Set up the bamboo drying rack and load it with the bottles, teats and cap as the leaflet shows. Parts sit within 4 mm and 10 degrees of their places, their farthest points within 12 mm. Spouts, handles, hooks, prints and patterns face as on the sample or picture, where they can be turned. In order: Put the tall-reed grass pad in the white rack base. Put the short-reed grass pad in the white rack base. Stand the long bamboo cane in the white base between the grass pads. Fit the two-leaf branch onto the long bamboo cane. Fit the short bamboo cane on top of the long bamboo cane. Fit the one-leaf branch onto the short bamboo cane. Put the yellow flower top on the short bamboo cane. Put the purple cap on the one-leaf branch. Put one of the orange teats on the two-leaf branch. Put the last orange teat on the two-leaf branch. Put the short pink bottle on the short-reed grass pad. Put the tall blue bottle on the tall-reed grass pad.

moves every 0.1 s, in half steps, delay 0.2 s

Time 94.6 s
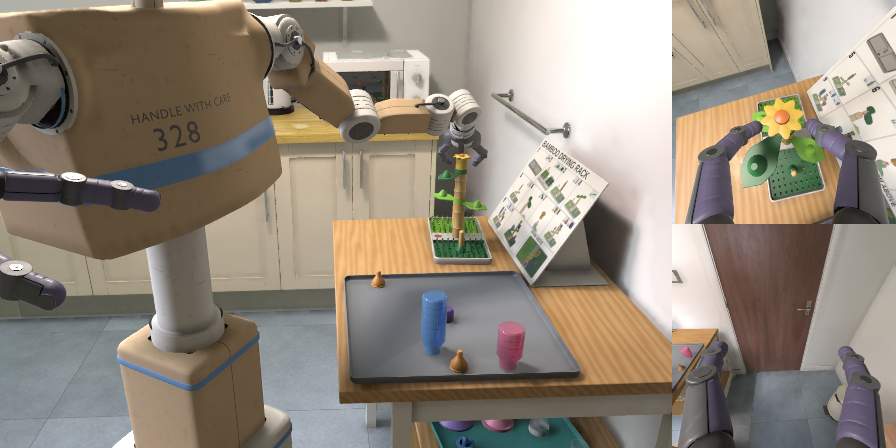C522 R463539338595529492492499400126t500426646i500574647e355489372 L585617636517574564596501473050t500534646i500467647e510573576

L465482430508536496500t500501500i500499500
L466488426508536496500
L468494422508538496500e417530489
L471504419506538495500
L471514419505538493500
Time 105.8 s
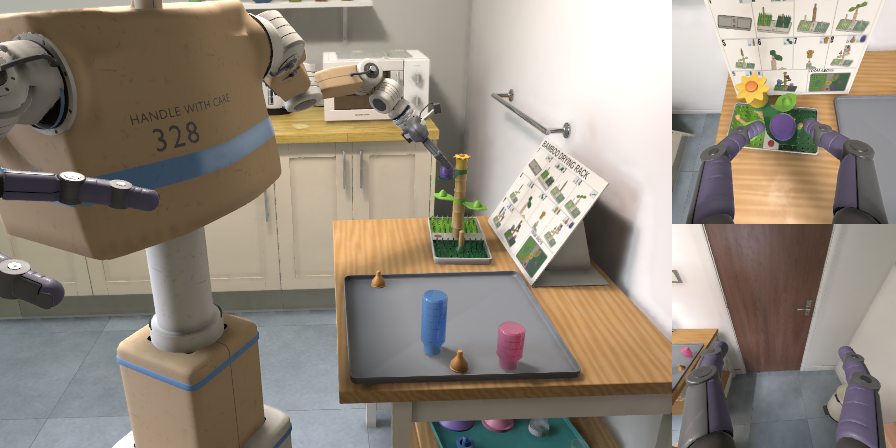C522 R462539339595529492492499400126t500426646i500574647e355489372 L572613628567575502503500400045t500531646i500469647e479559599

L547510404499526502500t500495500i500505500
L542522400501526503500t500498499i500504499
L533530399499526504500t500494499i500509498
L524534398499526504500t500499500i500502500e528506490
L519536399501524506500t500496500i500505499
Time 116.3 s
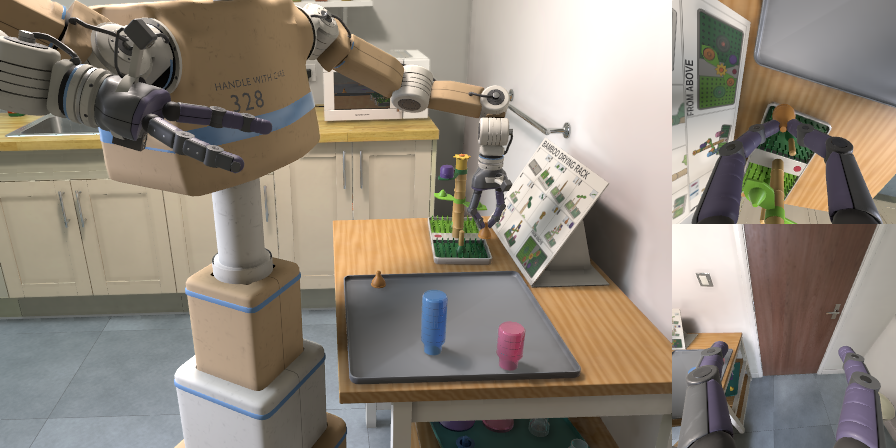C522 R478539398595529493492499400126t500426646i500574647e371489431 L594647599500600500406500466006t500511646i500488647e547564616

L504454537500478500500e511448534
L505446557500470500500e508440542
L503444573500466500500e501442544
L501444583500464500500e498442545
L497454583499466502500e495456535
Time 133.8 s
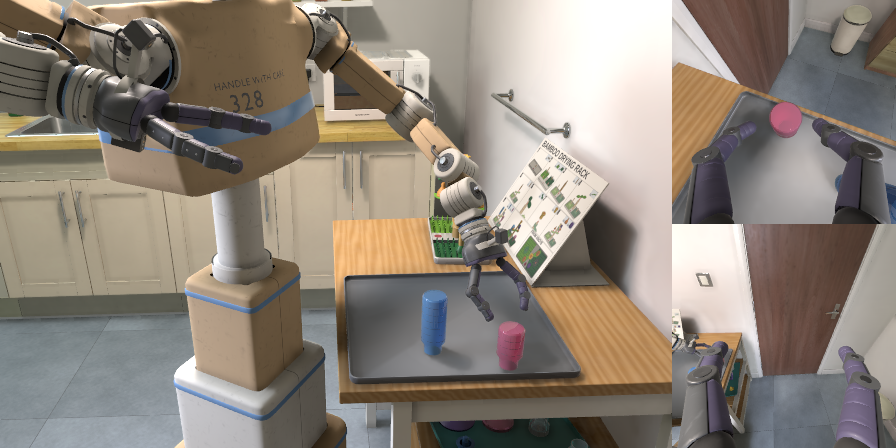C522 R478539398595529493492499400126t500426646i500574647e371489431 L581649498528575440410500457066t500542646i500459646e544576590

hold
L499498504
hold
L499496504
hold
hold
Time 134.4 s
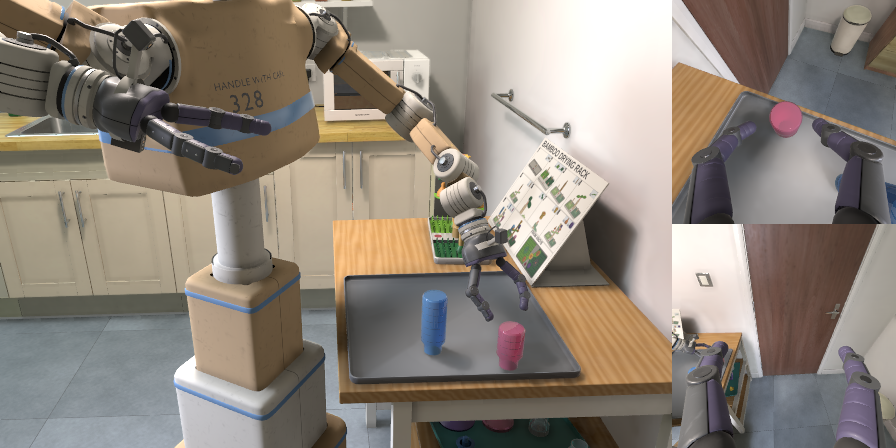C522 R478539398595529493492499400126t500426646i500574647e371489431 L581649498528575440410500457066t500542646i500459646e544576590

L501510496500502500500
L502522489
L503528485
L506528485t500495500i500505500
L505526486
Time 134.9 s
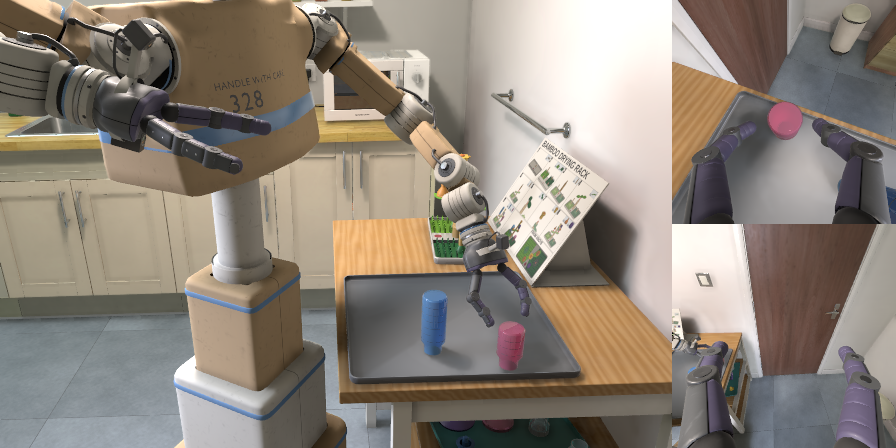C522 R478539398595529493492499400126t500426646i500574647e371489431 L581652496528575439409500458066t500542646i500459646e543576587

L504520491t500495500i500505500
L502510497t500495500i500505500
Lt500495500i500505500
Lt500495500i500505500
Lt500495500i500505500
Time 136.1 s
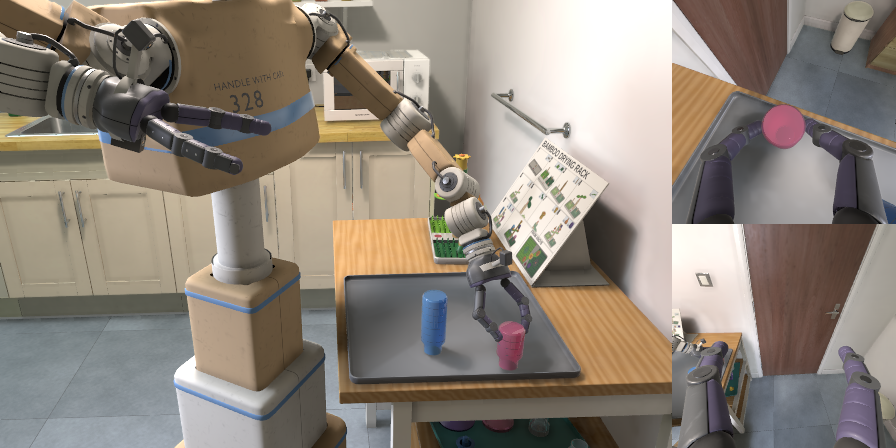C522 R478539398595529493492499400126t500426646i500574647e371489431 L582658493528575440409500458043t500530646i500470646e540578579

L496492517500478500500t500490498
L491492530500470500500
L489492551498464499500
L487494569497462498500e464536563
L487494586497460498500e456538571
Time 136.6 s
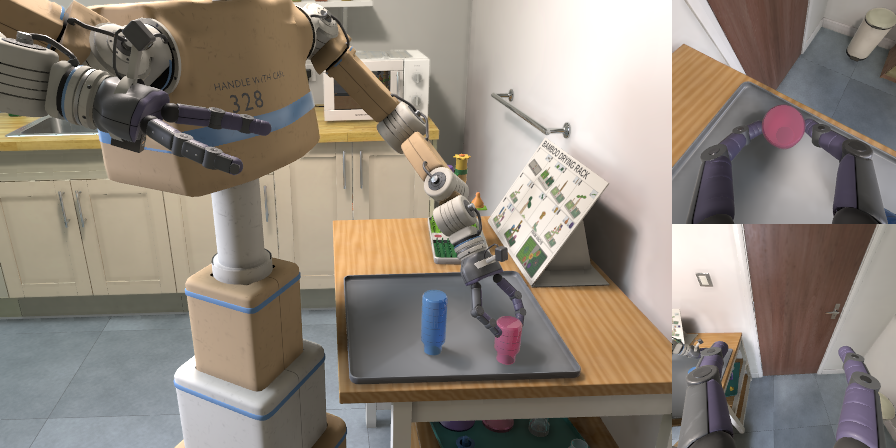C522 R478539398595529493492499400126t500426646i500574647e371489431 L581657497538574445418500443042t500529646i500471646e538581584

L490492595497460498500
L490490602498460499500
L492486606499460497500
L495484610499460497500e482494565
L496482609499462497500e488488560
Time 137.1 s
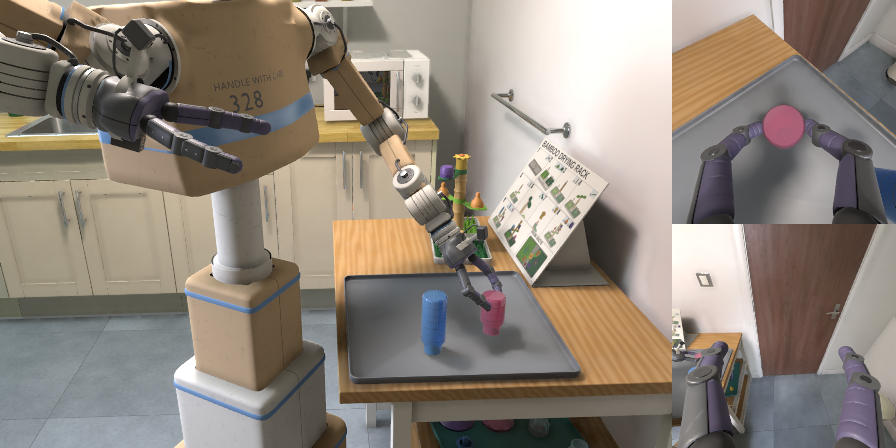C522 R478539398595529493492499400126t500426646i500574647e371489431 L579655522556573462444499417042t500529646i500471646e529588603

L497478610498460499500e489486555
L499478604500460500500e492486548
L502476603501460498500e494484540
L503476602501460498500e489490534
L504476597500460500500e486492527
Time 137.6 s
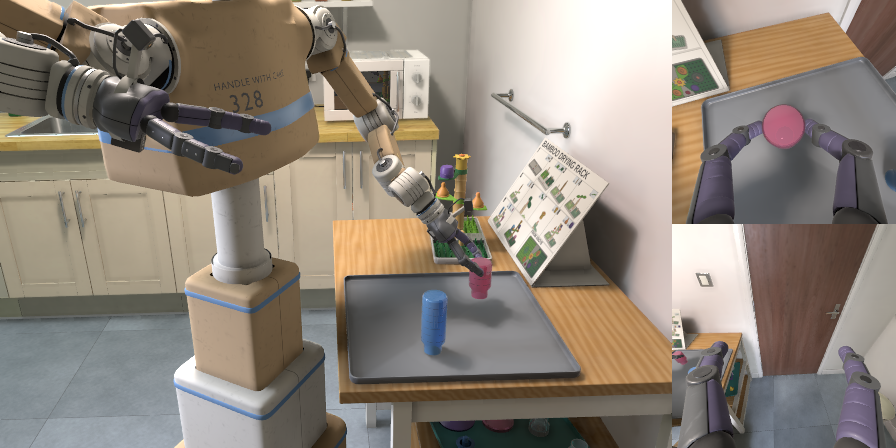C522 R478539398595529493492499400126t500426646i500574647e371489431 L579650550567573483477499403042t500529646i500471646e526585620

L504478593502462501500
L507476592503460499500
L508478588501460498500
L509480586500460500500
L508480583502460501500
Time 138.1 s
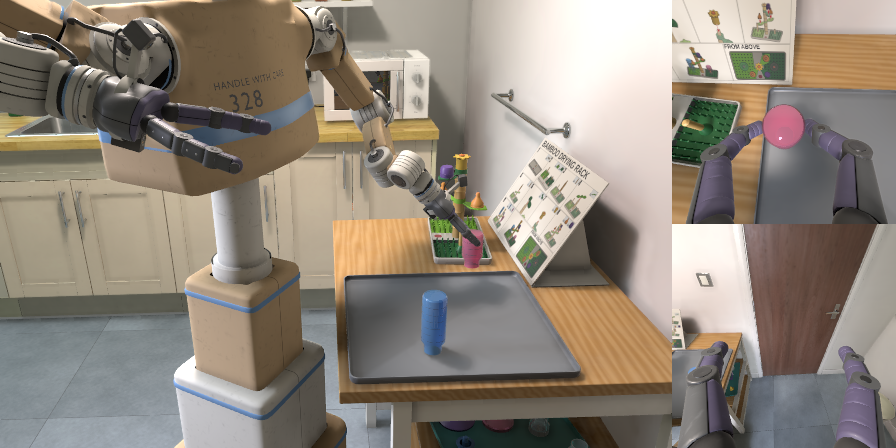C522 R478539398595529493492499400126t500426646i500574647e371489431 L580644576568573508513499401042t500529646i500471646e524581628

L507480582502460501500
L509482579500460500500
L508486576500460500500
L508486573502462501500
L507488571502460501500
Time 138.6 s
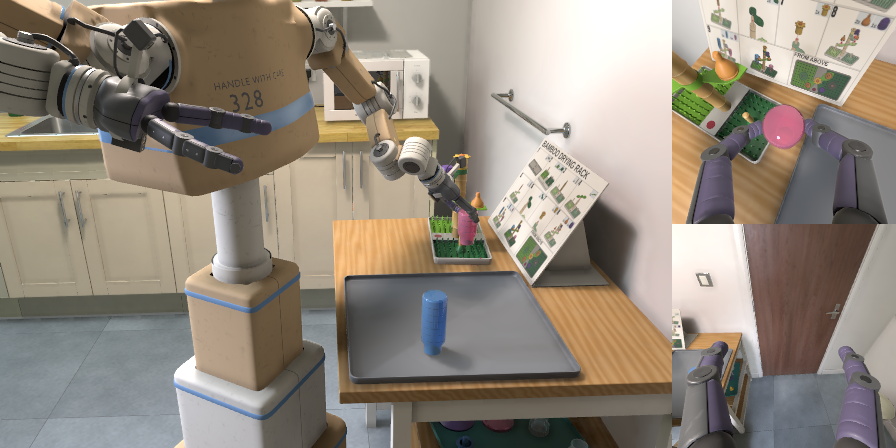C522 R478539398595529493492499400126t500426646i500574647e371489431 L582639597560574531547499412042t500529646i500471646e525577632

L507490563499460502500
L508492556499462502500
L504496547500466500500
L504498529500472500500
L503500517500480500500
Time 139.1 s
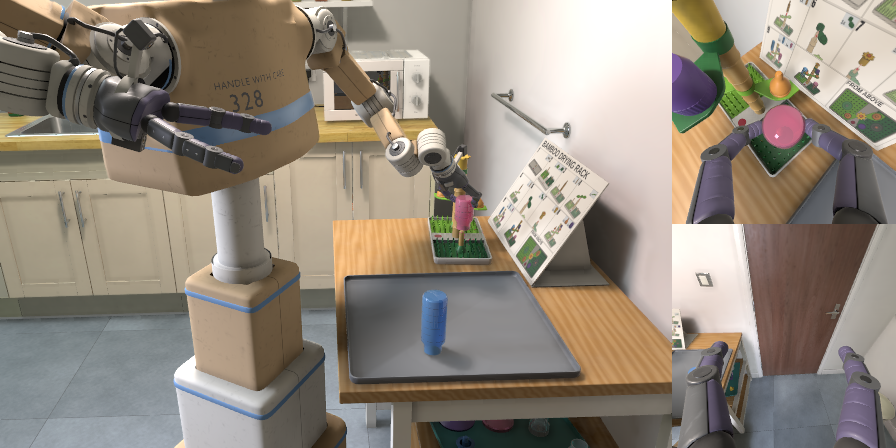C522 R478539398595529493492499400126t500426646i500574647e371489431 L583637615544575549575499434042t500529646i500471646e525577632

hold
hold
hold
L496514502
L496532502
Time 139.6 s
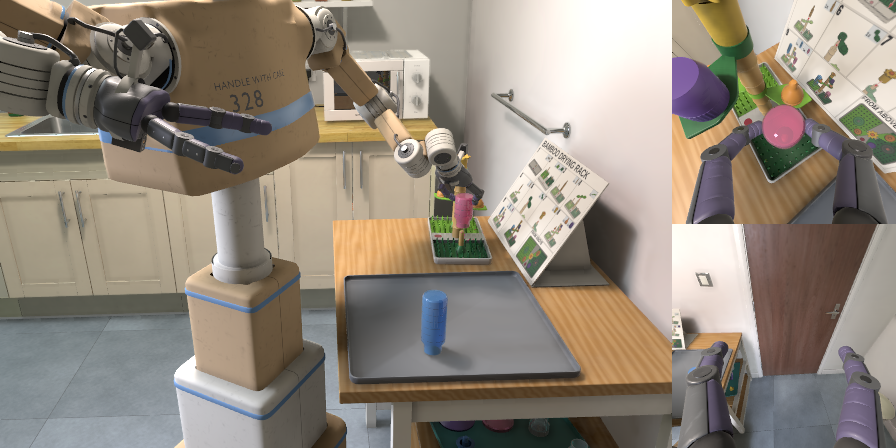C522 R478539398595529493492499400126t500426646i500574647e371489431 L584637618538575554582499443042t500529646i500471646e526577630

L497552501503500499500
L498564499e453556456
L497560501
L496546502
L497534501
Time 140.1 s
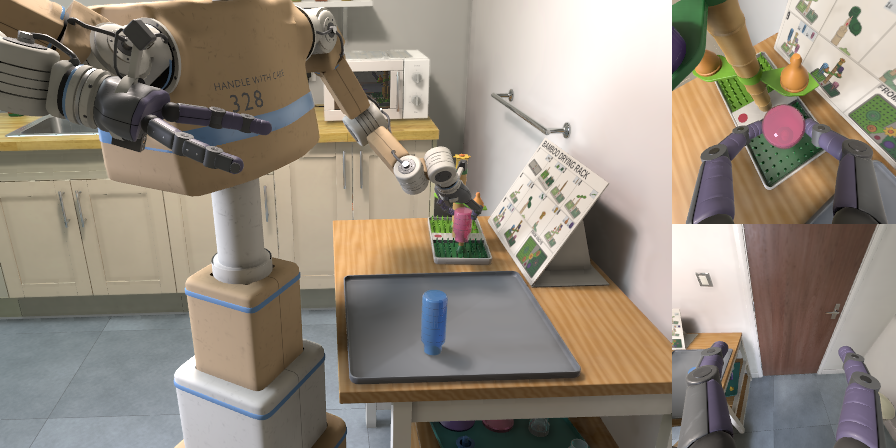C522 R478539398595529493492499400126t500426646i500574647e371489431 L584650618538574555582500443042t500529646i500471646e519587623

L497524501500500500500
L499512502
hold
hold
Lt500492498i500511498
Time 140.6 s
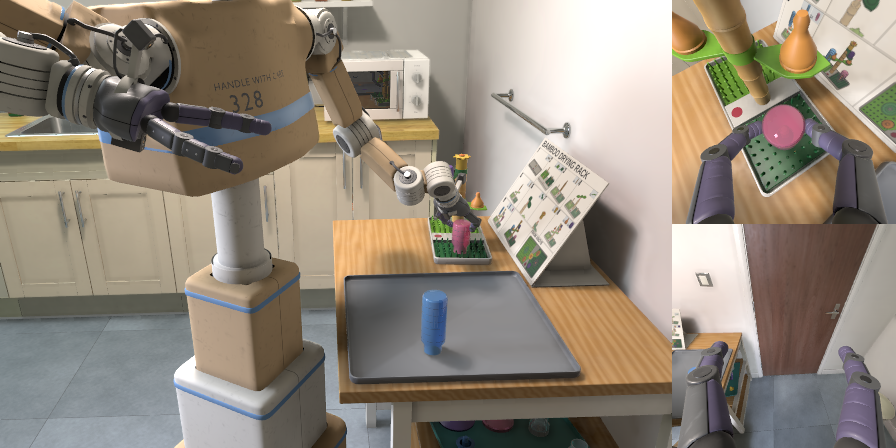C522 R478539398595529493492499400126t500426646i500574647e371489431 L583657618538574555582500443042t500529646i500471646e513592617

Lt500497499i500504499
Lt500501500i500499500
Lt500503500i500497500
Lt500505500i500495500
Lt500507500i500494500
hold
Lt500503500i500498500
hold
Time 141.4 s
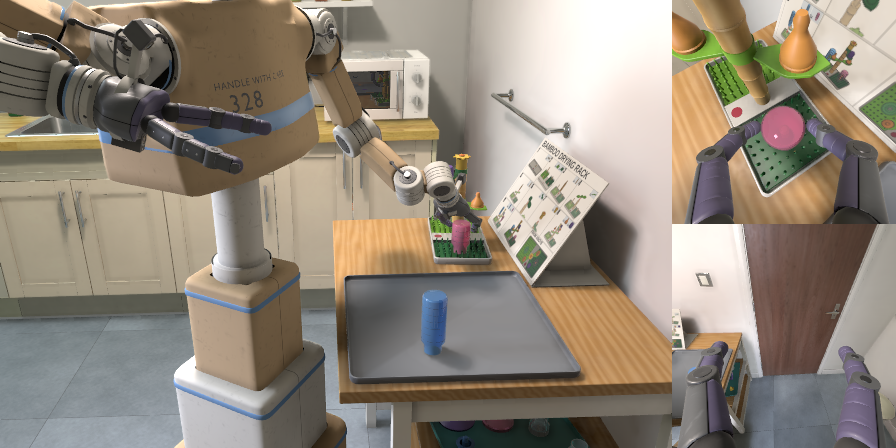C522 R478539398595529493492499400126t500426646i500574647e371489431 L583657618538574555582500443054t500536646i500465646e513592617

hold
L497496498500506500500
L492494494500514500500
L484494491498522499500
L477494487498530499500
L473494479500536500500
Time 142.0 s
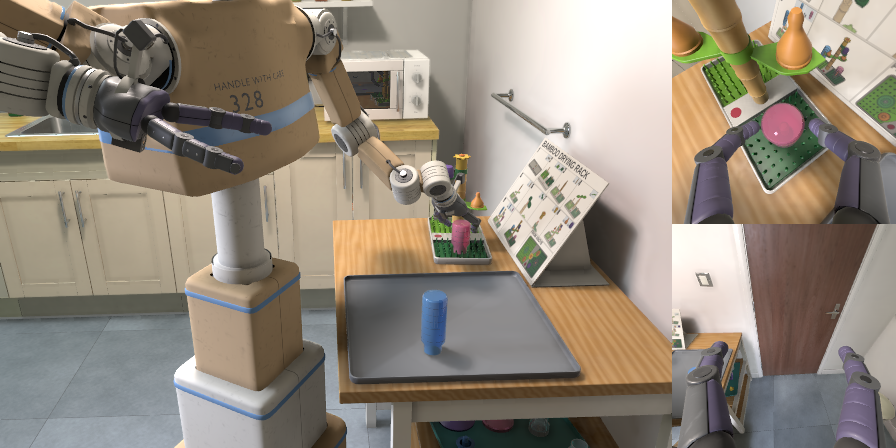C522 R478539398595529493492499400126t500426646i500574647e371489431 L582656616542574552578500438057t500538646i500463646e512592619

L472496474500538500500
L473496472500538500500e473484540
L472496466500540500500e477480540
L473496462498538499500e481482535
L475496459498538499500t500504500i500495500
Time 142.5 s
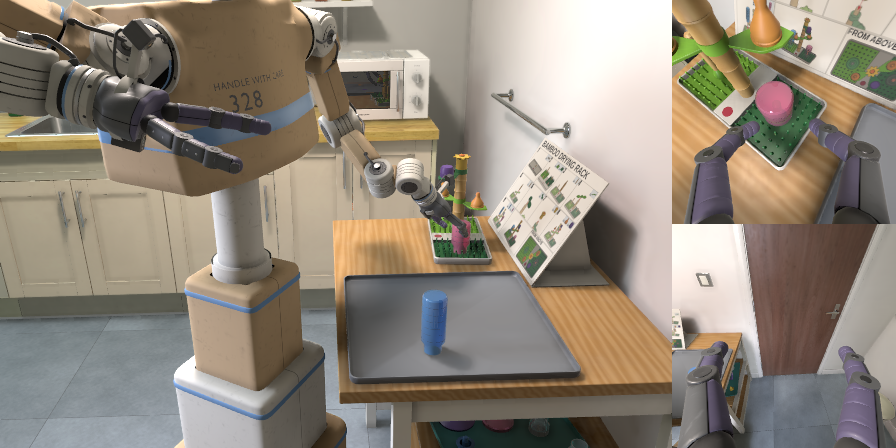C522 R478539398595529493492499400126t500426646i500574647e371489431 L576655609557574536553500415057t500538646i500463646e503589629

L477494453500538500500
L479492449500538500500
L481492446499538502500
L482490441499540502500
L483488437500540500500e512488511
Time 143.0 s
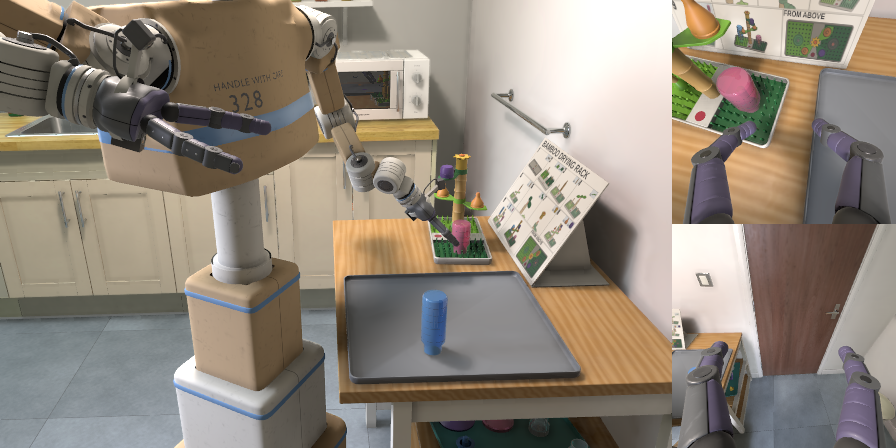C522 R478539398595529493492499400126t500426646i500574647e371489431 L570654597565574516524500403065t500541646i500459646e500586636

L485488434498538499500e515490506
L488486429498538499500e516494501
L487484423499538502500
L488480422499538502500
L489478420500540500500
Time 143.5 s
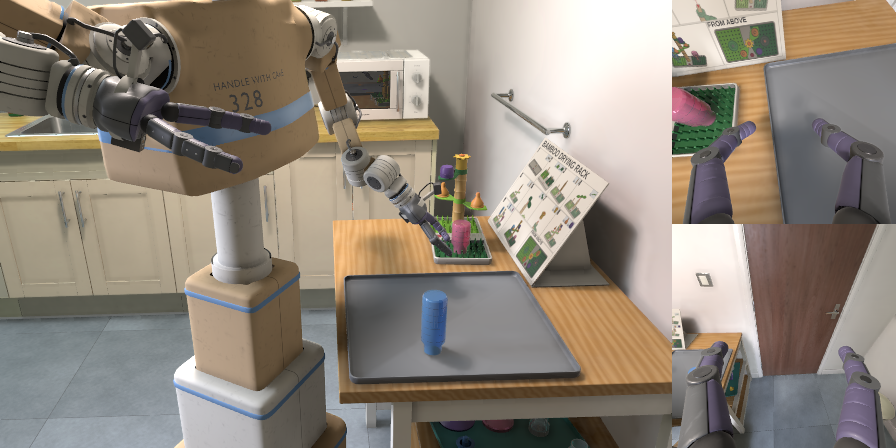C522 R478539398595529493492499400126t500426646i500574647e371489431 L566651577566574490484501401066t500541646i500459646e502583638

L489478417498540499500
L488476414497540501500e532500485
L485474412499538502500e537502482
L484474414499538502500
L484472411499540502500
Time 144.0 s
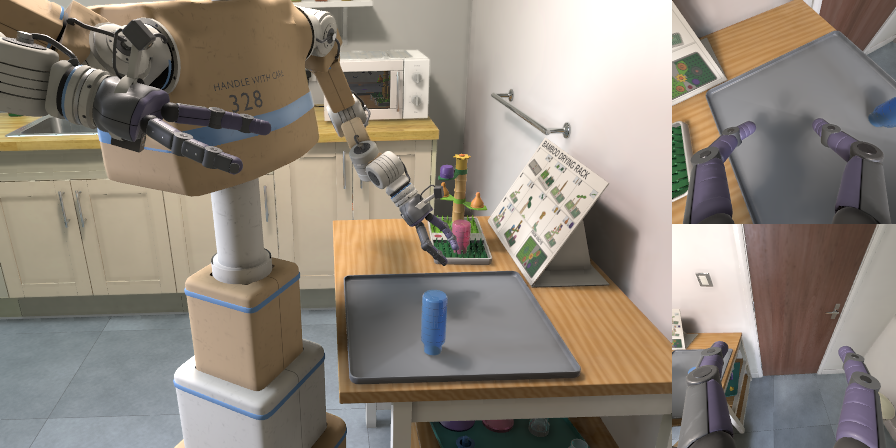C522 R478539398595529493492499400126t500426646i500574647e371489431 L563646554558574468451501413066t500541646i500459646e508584635

L481472414498538499500
L475472417498538499500
L471472419499540502500e537504460
L466476426499540502500e540500460
L462482435499538502500
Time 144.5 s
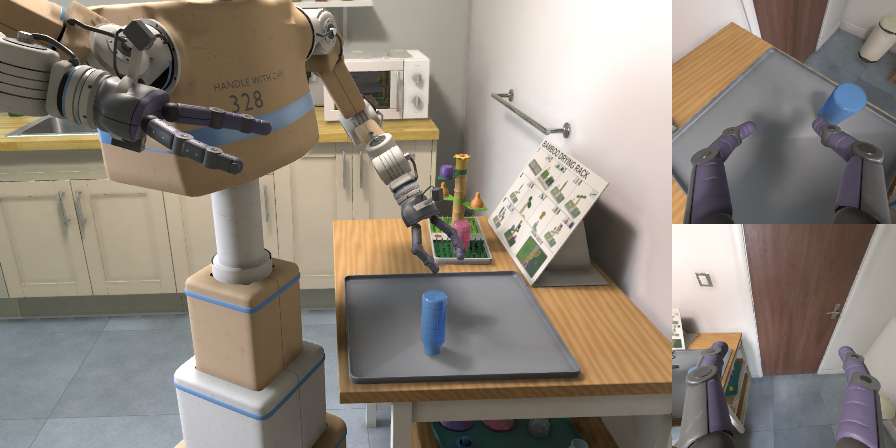C522 R478539398595529493492499400126t500426646i500574647e371489431 L557639529544574449423501436066t500541646i500459646e516587626

L460488446499538502500
L462496457499536502500
L473506472499528502500
L486510485499518502500
L495508497499510502500
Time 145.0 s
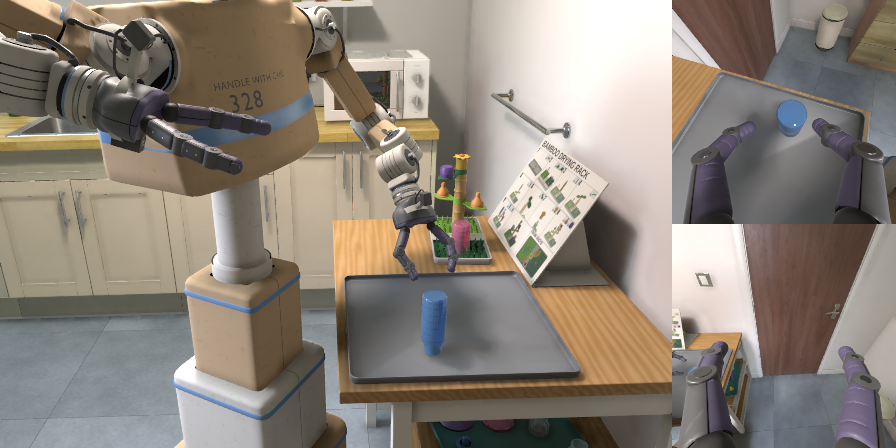C522 R478539398595529493492499400126t500426646i500574647e371489431 L546636513524574438406501465066t500541646i500459646e524587616

hold
L501498503
hold
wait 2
L502512494
L506526487
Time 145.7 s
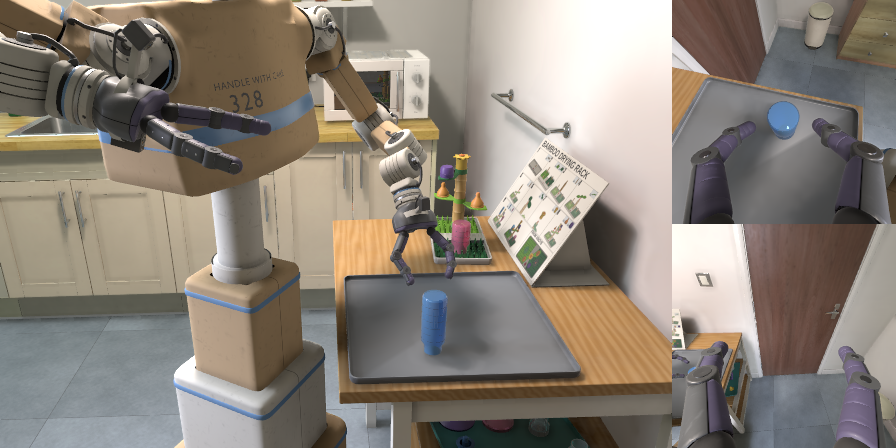C522 R478539398595529493492499400126t500426646i500574647e371489431 L545638512519574436404500471066t500541646i500459646e525587614

L506532485
L506530485t500495500i500505500
L505528486
L504520491t500495500i500505500
L503510495t500495500i500505500
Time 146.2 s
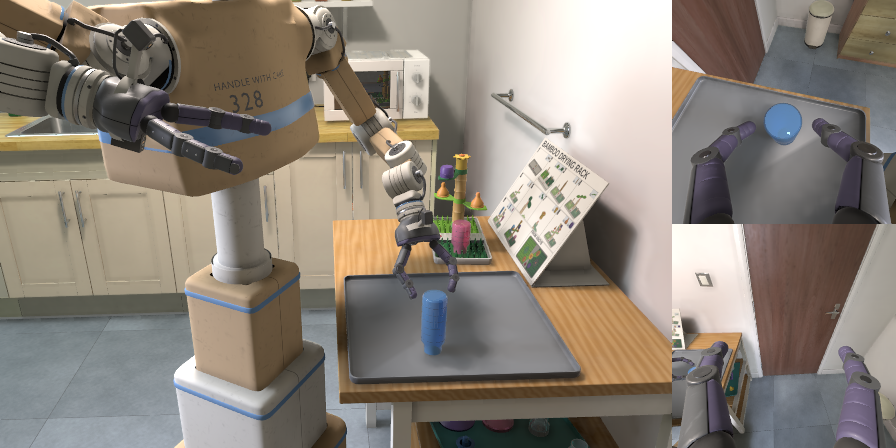C522 R478539398595529493492499400126t500426646i500574647e371489431 L547644508519574436404500471065t500541646i500459646e523590610

L500502500501500498500t500495500i500505500
Lt500495500i500505500
Lt500495500i500505500
Lt500495500i500505500
Lt500499500i500501500
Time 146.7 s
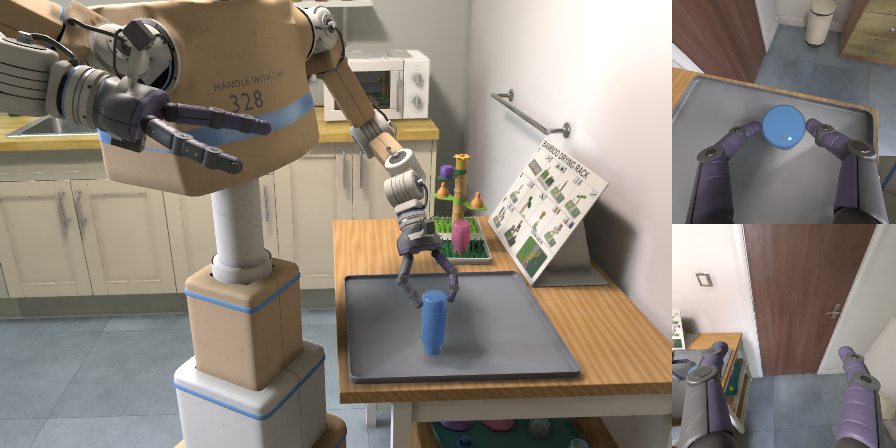C522 R478539398595529493492499400126t500426646i500574647e371489431 L547648506520575436404500471049t500532646i500467646e523591608

Lt500496499i500507499
Lt500493498i500513497
L501496503t500490498i500515497
L500484507
L501470513t500489498i500515497
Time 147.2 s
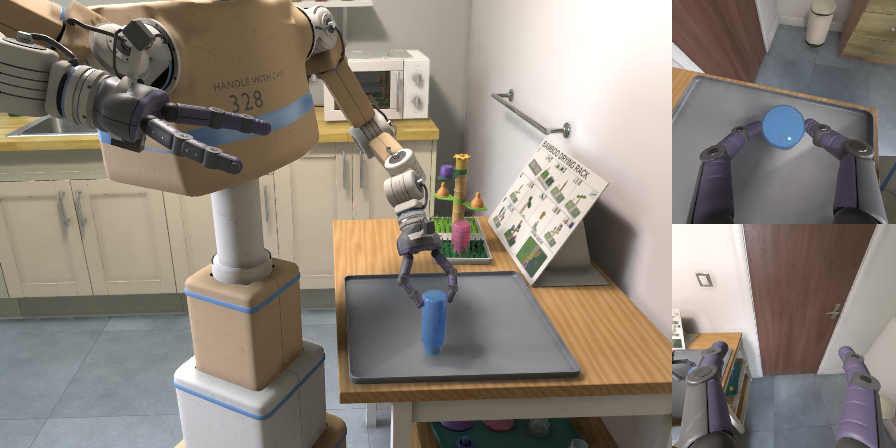C522 R478539398595529493492499400126t500426646i500574647e371489431 L547648506520575436404500471044t500530646i500469646e523591608

L502458528e517482529
L504448547500502500500
L505444557
L502450560499502502500
L500466549499504502500
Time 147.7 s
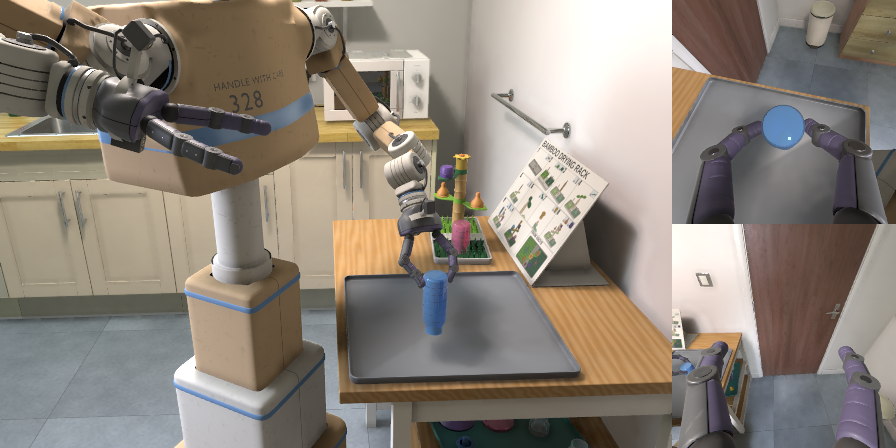C522 R478539398595529493492499400126t500426646i500574647e371489431 L548638513520574436404501471043t500529646i500470646e526587614

L499480533
L499490516
hold
hold
hold
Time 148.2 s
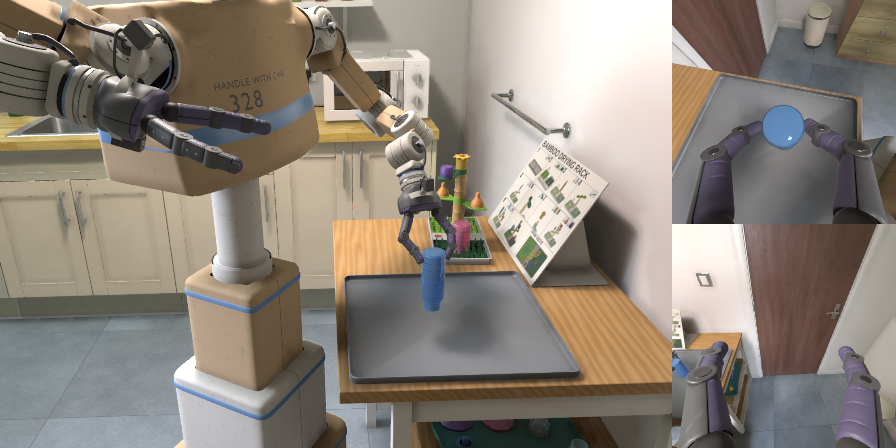C522 R478539398595529493492499400126t500426646i500574647e371489431 L549632522518574436404500473043t500529646i500470646e528581624

hold
B498503499
B494507497
L498498506 B490512495
B486517494
B482522492
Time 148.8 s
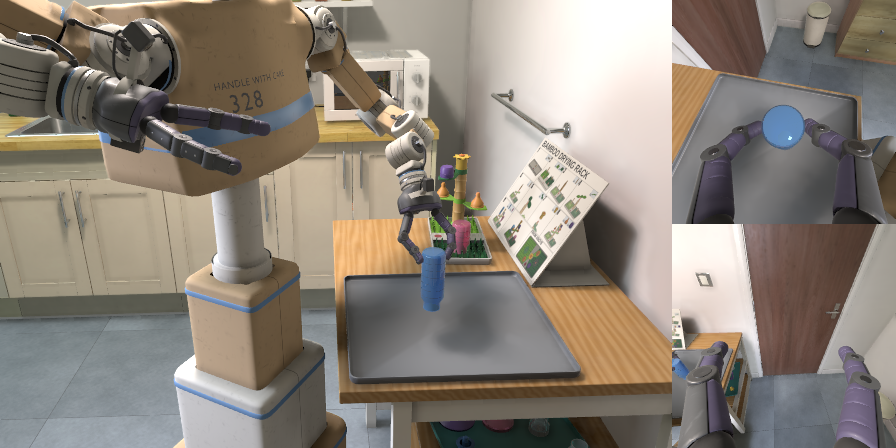C522 R478540399595529492492500400126t500426646i500574647e371489433 L548632523518575436404500473043t500529646i500470646e528581625

B478526490
B475530488
B472534486
B469538485
B467541484
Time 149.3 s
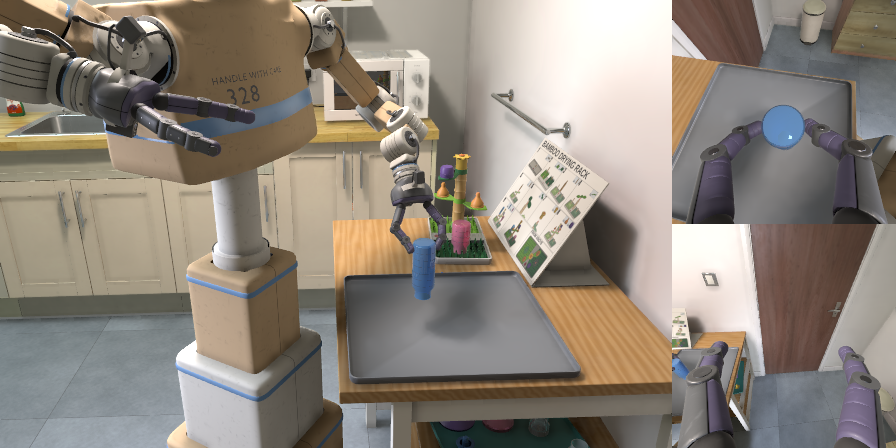C522 R470539414595529489489499401126t500426646i500574647e365489452 L545632536516574435403500477043t500529646i500470646e528581639

B464544483
B464545483
B461548482
B462547482
B461548481
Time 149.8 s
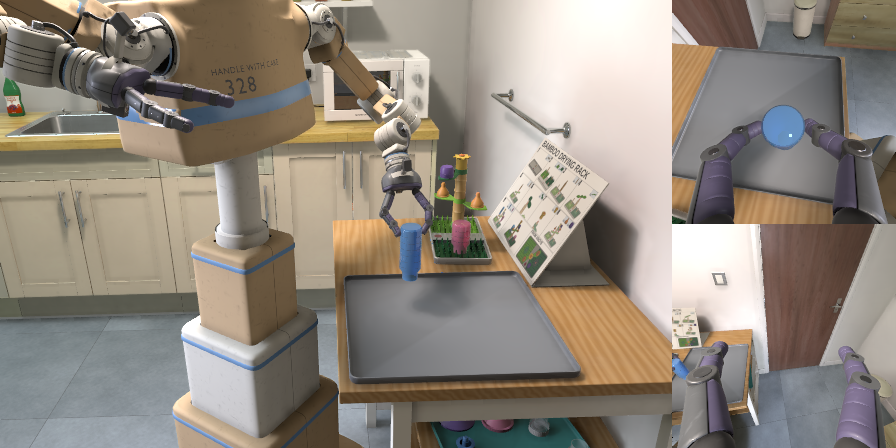C522 R458539441594529483483499401126t500426646i500574647e355489485 L541632559512574434402500483043t500529646i500470646e530581662

B461548481
B462547481
B463546482
B465543483
B467541484
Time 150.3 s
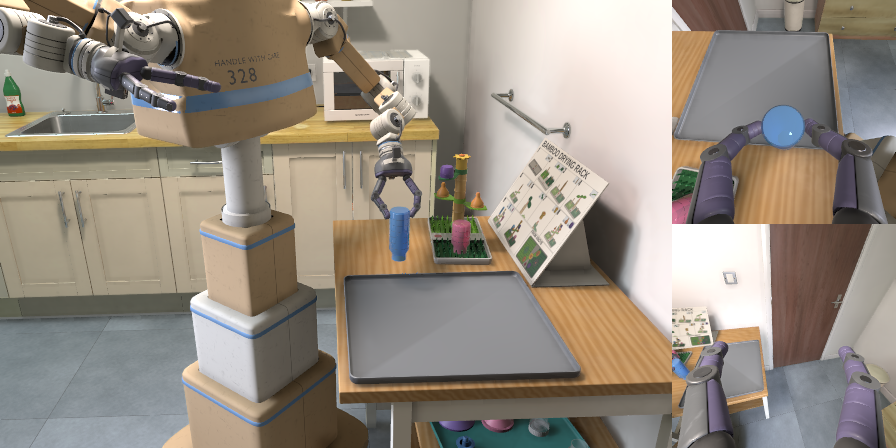C522 R448539470593529477477499403126t500426646i500574647e347489524 L538632582507574434401500489043t500529646i500470646e534581688

B469538485
B471535487
B474532488
B478527490
B481522491
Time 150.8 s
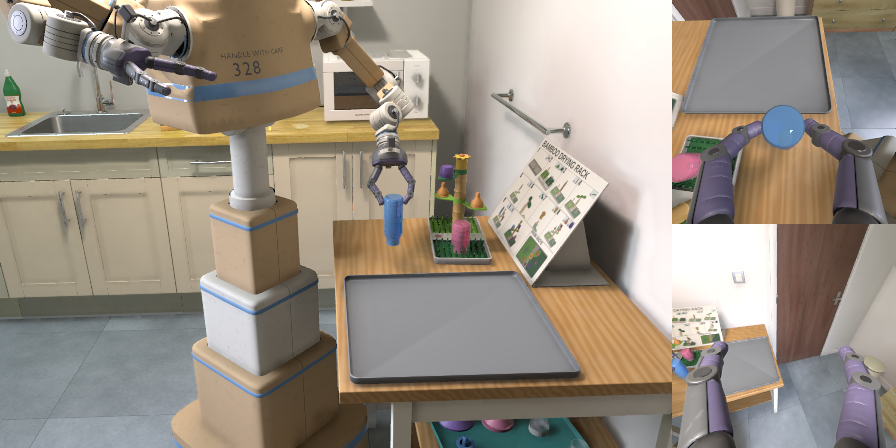C522 R439539501591529471470499405126t500426646i500574647e343489558 L536632607503574433400500495043t500529646i500470646e538581710

B485517493
B489513495
B494508497
B498504499
hold
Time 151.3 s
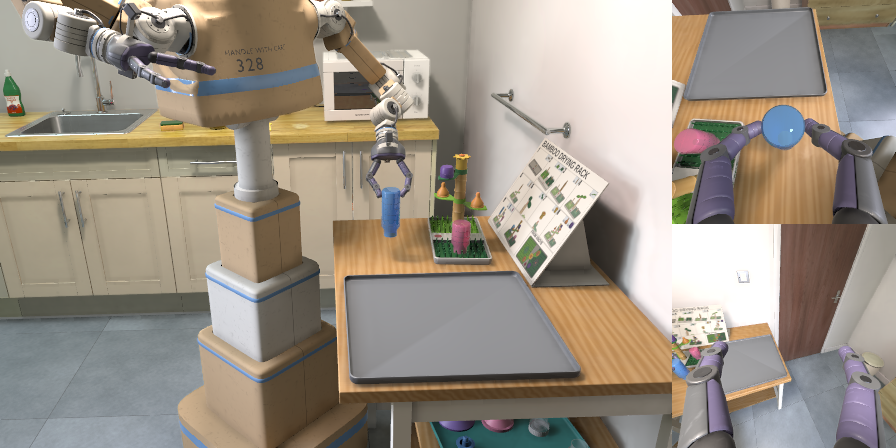C522 R436539516590529469468499405126t500426646i500574647e341489575 L536632618501574433400500498043t500529646i500470646e541581722

hold
hold
hold
hold
hold
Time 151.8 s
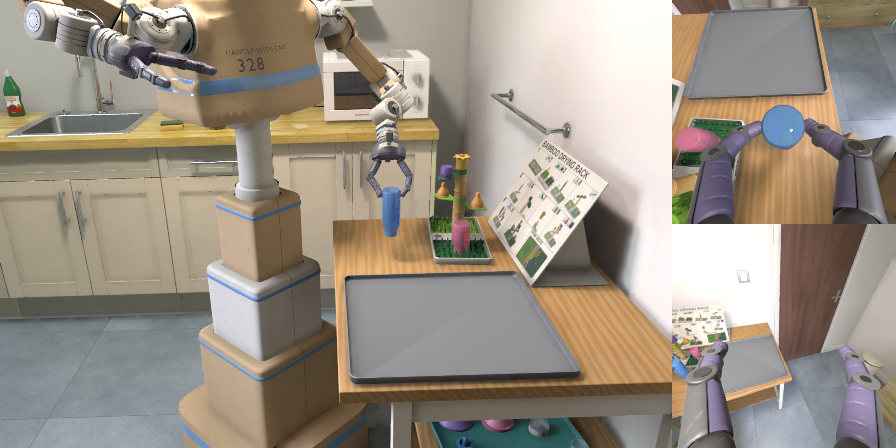C522 R436539517590529469467499406126t500426646i500574647e341489577 L536632619501574433400500498043t500529646i500470646e542581723

hold
hold
hold
L502482508500502500500
L506468519500508500500
L519454540500516500500
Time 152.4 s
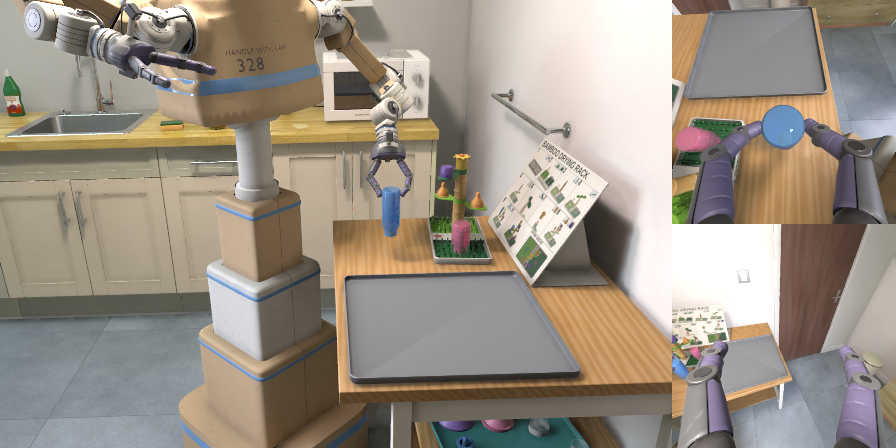C522 R436539517590529469467499406126t500426646i500574647e341489577 L536632619501574433400500498043t500529646i500470646e542581723

L531448560500522500500
L538450575500524500500
L547452583500524500500
L550458586500520500500
L552462584499514502500
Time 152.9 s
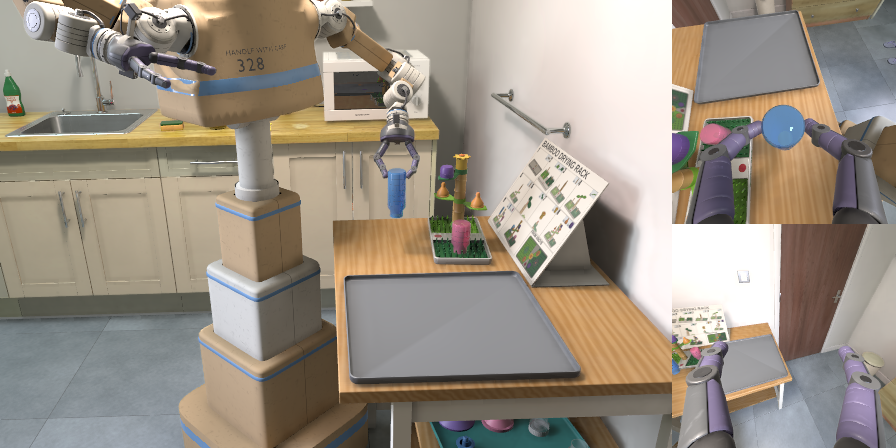C522 R436539517590529469467499405126t500426646i500574647e341489577 L541621631492574434401500513043t500529646i500470646e549567732

L557466580499508502500
L563470577500504500500
L569476572500498500500
L575482564500490500500
L584492551500482500500
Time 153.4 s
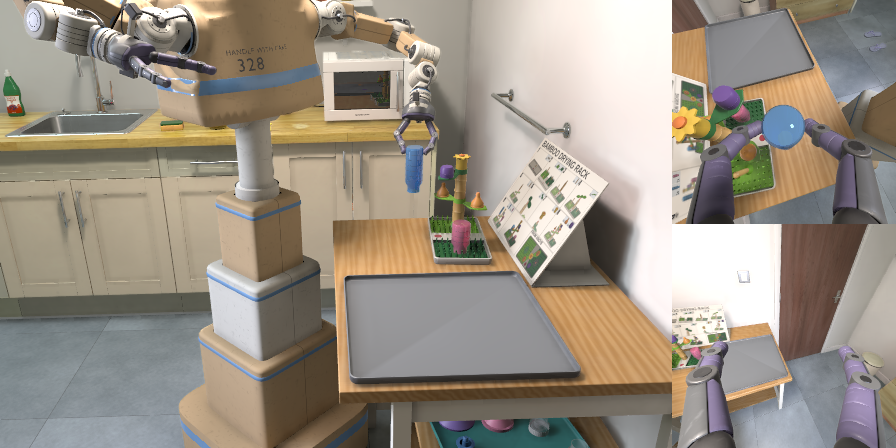C522 R436539517590529469467499405126t500426646i500574647e341489577 L556612653484574435403500524043t500529646i500470646e551542748

L588504534500476500500
L586520513501470498500
L574532495501470498500
L548534490501478498500
L526530491501486498500
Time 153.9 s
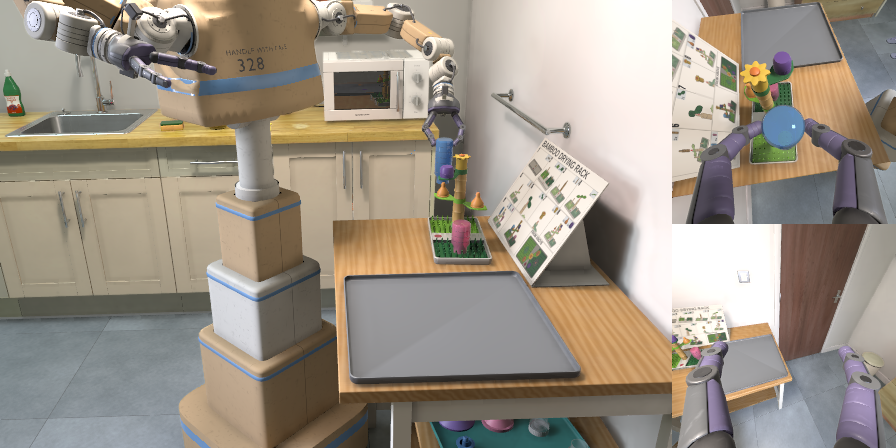C522 R436539517590529469467499405126t500426646i500574647e341489576 L579612663495574433400500507043t500529646i500470646e551536750

L508518496
hold
hold
L497496501500498500500
hold
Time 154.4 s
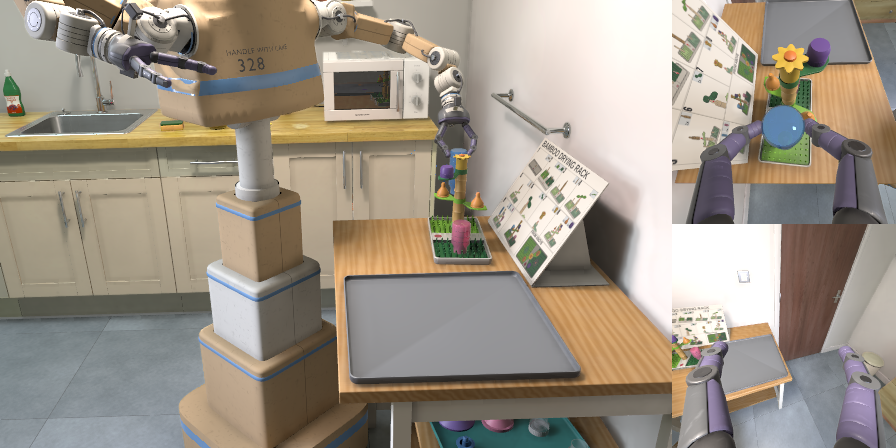C522 R436539517590529468467499406126t500426646i500574647e341489577 L587618661503575434400500496043t500529646i500470646e551545747

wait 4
L497496501
hold
hold
hold
L499512502
L499530502
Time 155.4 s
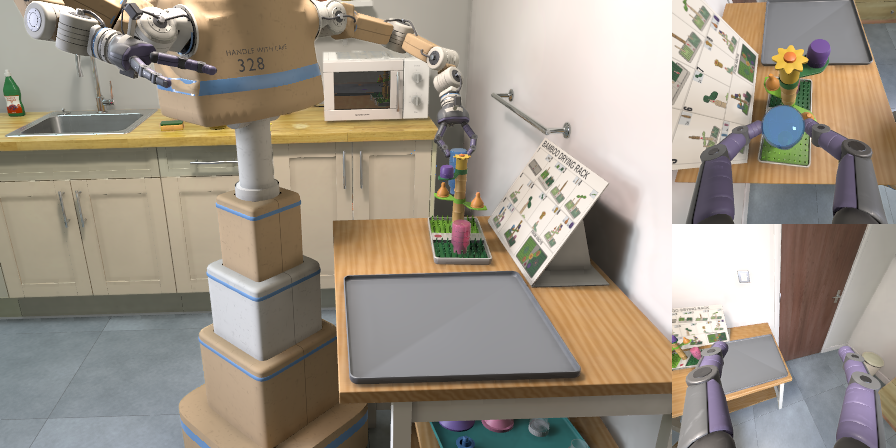C522 R436539517590529468467499406126t500426646i500574647e341489577 L587618661504575434400500495043t500529646i500470646e551545747

L497552501
L497568501
L497578501
L497576501
L499560502501500498500
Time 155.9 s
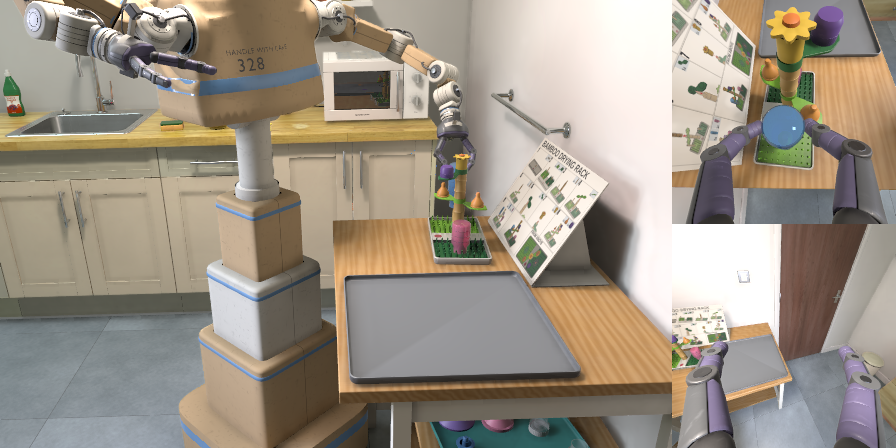C522 R436539517590529469467499406126t500426646i500574647e341489577 L587631661503575433400500495043t500529646i500470646e550553745

L499544502
L499530502
L499520502
L497510501
hold
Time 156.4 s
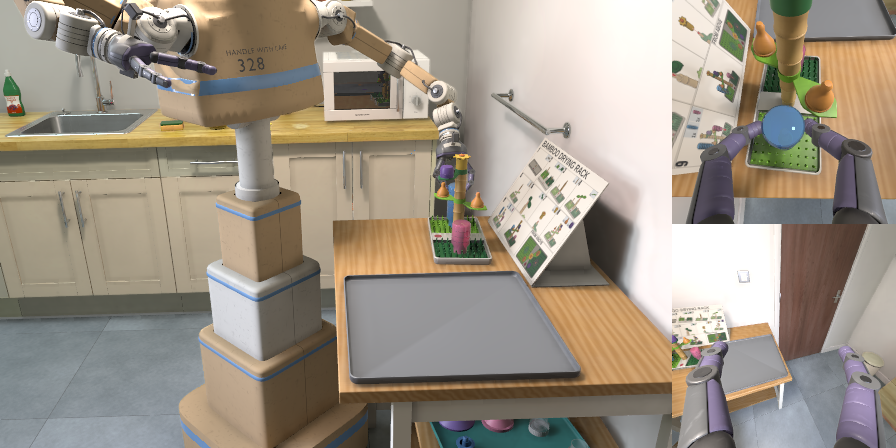C522 R436539517590529469467499406126t500426646i500574647e341489577 L587645661503575434400500495043t500529646i500470646e548563739

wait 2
Lt500492498i500511498
Lt500497499i500504499
Lt500501500i500499500
Lt500503500i500497500
Lt500505500i500495500
Lt500507500i500494500
Lt500505500i500496500
